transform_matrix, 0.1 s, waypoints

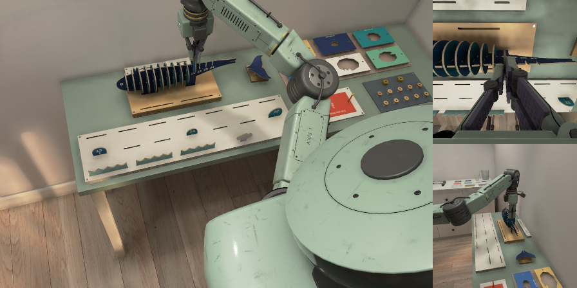R 812 -1 142, 0 -1 -100, -1 -100 1, 2. Base. Camera 48 266 971, 47 -24 -85, -31 -94 9
matrix: 1.000 -0.009 0.004 0.812 -0.009 -1.000 -0.014 -0.001 0.004 0.014 -1.000 0.142; gripper: 0.002
base: 0.000 0.000 0.000

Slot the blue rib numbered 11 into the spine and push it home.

matrix: 1.000 -0.009 0.003 0.812 -0.009 -1.000 -0.013 -0.001 0.003 0.013 -1.000 0.124; gripper: 0.000
